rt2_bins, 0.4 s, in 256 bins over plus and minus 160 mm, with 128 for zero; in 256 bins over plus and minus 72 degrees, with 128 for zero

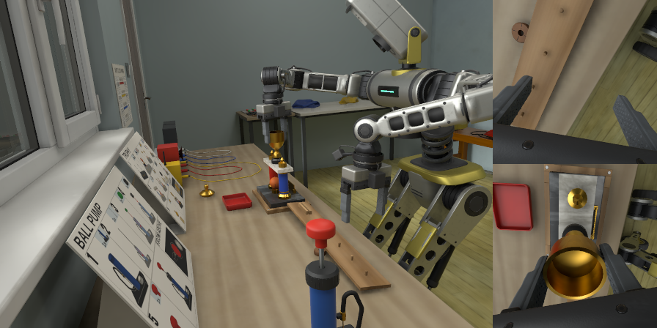R 459 -114 225, 0 0 -100, -95 -31 0, 58. L 361 315 100, 7 -2 -100, -97 -23 -6, 97. Base. Camera 767 1084 463, -16 -95 -25, -98 18 -8

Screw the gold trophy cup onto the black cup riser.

0 128 127 128 128 128 85 144 128 128 128 128 128 128 31 128 128 128
